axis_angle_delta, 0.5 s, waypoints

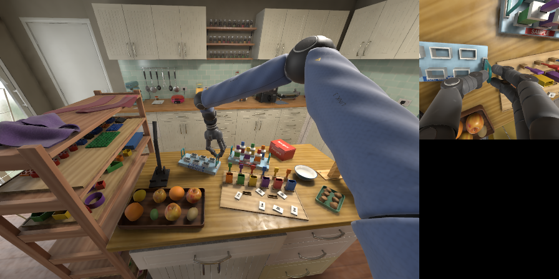R 854 -121 126, -7 -17 -98, -45 -88 19, 2, tips 0 -12 176, 15 14 178, -15 13 178. Base. Head -5 30. Camera 149 -12 641, 86 -8 -50, -9 -100 0

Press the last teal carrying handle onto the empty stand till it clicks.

position: 0.0 0.0 -1.2; rotation: 0.08 -0.99 -0.09 0.5; gripper: 0.0; thumb: 0.0 0.8 -0.3; index: 0.0 -0.7 -0.3; middle: 0.0 -0.7 -0.3
base: 0.0 0.0 0.0
head: 0.1 0.0
